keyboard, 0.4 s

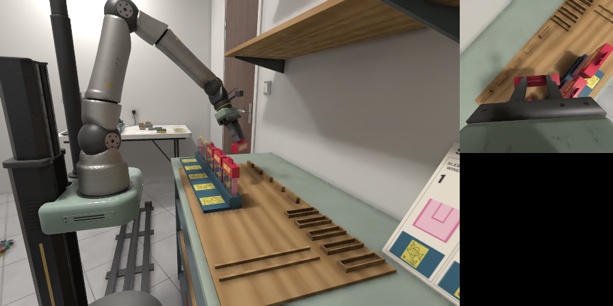R 41 172 876, 47 85 -25, -46 0 -89, 39. Base. Camera 364, 1 26 97, 100 -3 0

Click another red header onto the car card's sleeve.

> a66 r26 w86 q24 x9
